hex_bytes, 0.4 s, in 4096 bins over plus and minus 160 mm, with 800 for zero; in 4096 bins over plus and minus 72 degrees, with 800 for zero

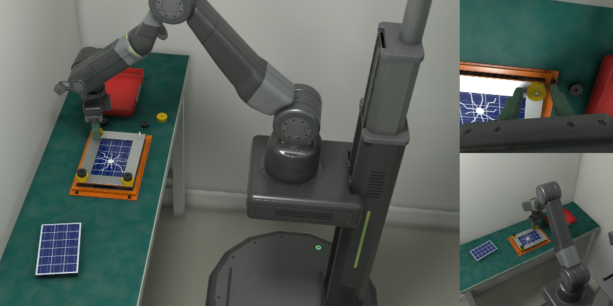R -323 1330 1531, 0 100 0, -11 0 99, 46. Base. Camera 1376, 3 68 74, 100 -4 0

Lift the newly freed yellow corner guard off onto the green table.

8008008008007FE809C6F800800800
